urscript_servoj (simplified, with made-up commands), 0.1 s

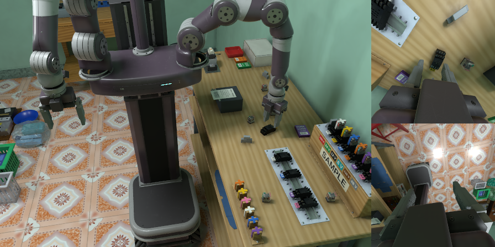R joints 20 -5 30 122 0 33 -20, 305 -278 324, 0 0 -100, 0 -100 0, 94. L joints 73 50 29 96 2 5 -134, 161 519 78, 0 0 -100, -86 -51 -1, 46. Torso joints 848. Base. Camera 1158 10 985, -75 10 -65, 15 99 -3
right: servoj([0.3519, -0.0835, 0.5288, 2.1287, -0.0008, 0.5687, -0.3515])
right: rq_move(0)
left: servoj([1.2741, 0.8711, 0.5113, 1.6673, 0.0269, 0.0855, -2.3333])
left: rq_move(130)
set_torso([0.848])
set_base([0.000, 0.000, 0.0000])

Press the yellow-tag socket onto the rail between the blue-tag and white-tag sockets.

right: servoj([0.3510, -0.0833, 0.5288, 2.1284, -0.0015, 0.5685, -0.3500])
left: servoj([1.3196, 0.9009, 0.5117, 1.6629, 0.0488, 0.0616, -2.5665])
